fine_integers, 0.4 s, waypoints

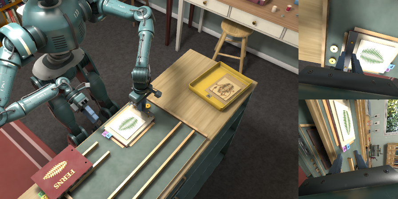R 418 -165 76, 87 3 -49, 49 1 87, 38. L 533 27 72, 0 0 -100, 1 -100 0, 20. Base. Camera 1084 -568 1085, -42 49 -76, 76 64 0
41812,-16486,7587,15542,15986,9417,3775,53313,2696,7220,-31390,-97,25,1979,0,0,0

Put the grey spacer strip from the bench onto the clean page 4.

41310,-26176,7537,15519,15930,9421,3775,53327,2708,6487,-31398,-99,17,1682,-4,14,3
